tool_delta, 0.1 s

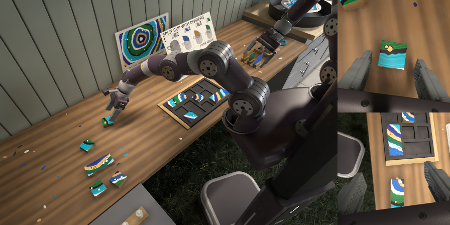R 419 607 911, -53 84 -15, -68 -31 67, 94. L -298 779 707, -55 80 -22, -38 -1 92, 68. Base. Camera 844, -1 74 67, 100 1 0

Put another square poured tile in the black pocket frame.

R500500500 L499499512500499500500 B500500500
